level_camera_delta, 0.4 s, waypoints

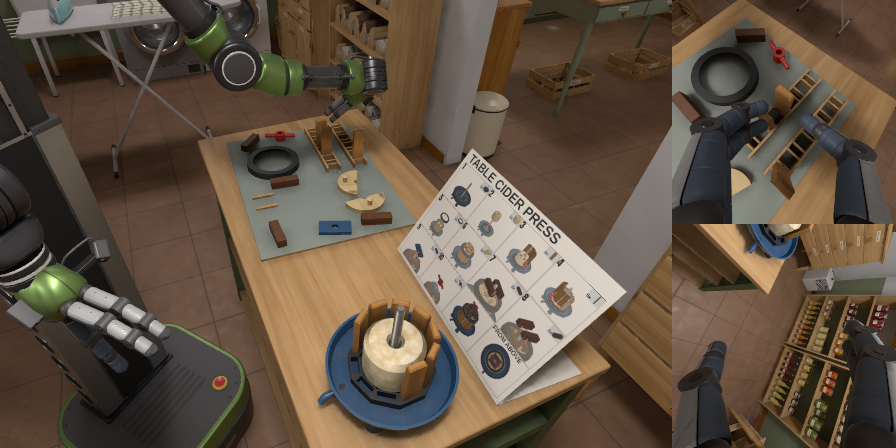R -248 478 295, 72 64 -28, 60 -77 -23, 126, tips 0 -75 146, 12 74 147, -12 74 147. L 5 613 1174, -56 75 36, 54 0 84, 35, tips 0 27 145, 12 -25 146, -12 -25 146. Base. Camera 773, 0 67 74, 100 -1 0

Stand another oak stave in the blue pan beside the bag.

R500500500t500500500i500500500m500500500 L529499485483454455501t500500499i500500500m500500500 B500500500
